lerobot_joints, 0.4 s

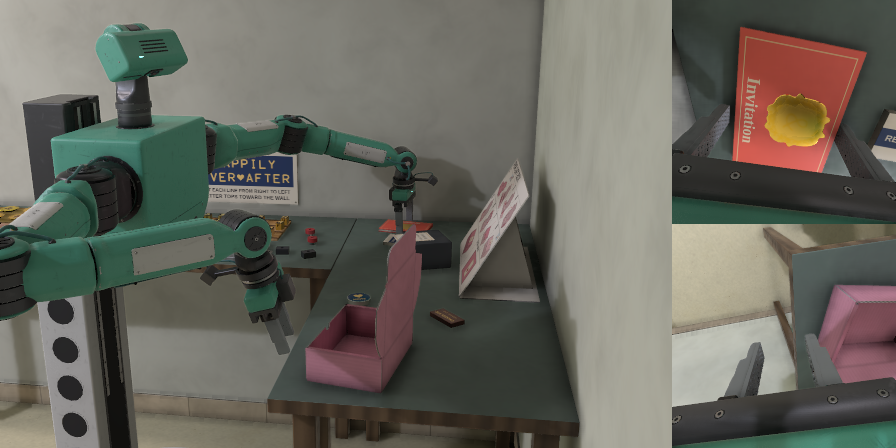R joints 89 80 -89 127 -93 72 -139, 478 -337 149, 24 20 -95, -15 97 17, 44. L joints 81 73 -100 49 -83 71 -31, 524 812 19, 2 7 -100, -12 -99 -7, 110. Torso joints 589. Base. Camera 843 -1488 714, -22 93 -29, 97 23 -1
{"right_j1.pos": 89.0, "right_j2.pos": 79.6, "right_j3.pos": -89.2, "right_j4.pos": 127.3, "right_j5.pos": -93.0, "right_j6.pos": 71.9, "right_j7.pos": -139.2, "right_grip.pos": 40, "left_j1.pos": 81.3, "left_j2.pos": 73.2, "left_j3.pos": -100.4, "left_j4.pos": 49.3, "left_j5.pos": -82.8, "left_j6.pos": 71.2, "left_j7.pos": -31.1, "left_grip.pos": 100, "t1.pos": 589.2, "forward.pos": 0.0, "left.pos": 0.0, "turn_left.pos": 0.0}

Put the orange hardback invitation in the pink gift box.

{"right_j1.pos": 89.0, "right_j2.pos": 79.6, "right_j3.pos": -89.2, "right_j4.pos": 127.4, "right_j5.pos": -93.0, "right_j6.pos": 71.9, "right_j7.pos": -139.1, "right_grip.pos": 40, "left_j1.pos": 79.7, "left_j2.pos": 71.1, "left_j3.pos": -99.3, "left_j4.pos": 43.8, "left_j5.pos": -78.0, "left_j6.pos": 73.6, "left_j7.pos": -35.7, "left_grip.pos": 100, "t1.pos": 589.2, "forward.pos": -0.2, "left.pos": -0.2, "turn_left.pos": 0.0}
